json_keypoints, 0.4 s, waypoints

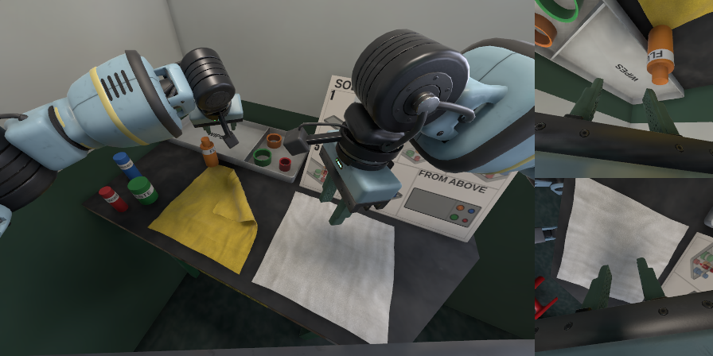R 396 -117 147, -1 6 -100, 99 15 0, 36. L 671 113 125, 57 13 -81, -21 98 0, 55. Base. Camera 216 -2 431, 66 -2 -75, -3 -100 0
{"right": {"points": [397.8, -124.5, 266.4, 368.8, -121.6, 146.7, 424.0, -113.0, 146.5]}, "left": {"points": [603.0, 97.5, 222.7, 663.2, 149.3, 125.2, 679.2, 75.8, 125.1]}, "base": [0.0, 0.0, 0.000]}

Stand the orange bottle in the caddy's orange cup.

{"right": {"points": [397.5, -124.0, 266.5, 368.5, -121.2, 146.8, 423.7, -112.6, 146.7]}, "left": {"points": [552.3, 130.9, 230.8, 612.5, 184.4, 133.3, 628.8, 106.5, 133.2]}, "base": [-0.1, 0.0, 0.000]}
